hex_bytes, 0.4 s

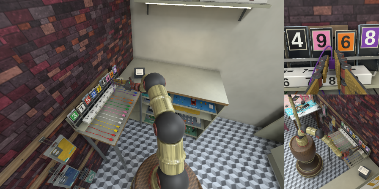R -254 649 801, -94 -1 33, 33 -2 94, 15. Base. Camera 765, 0 72 70, 100 0 0

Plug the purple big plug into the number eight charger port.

7AD8027F88067E480AFFF800800800
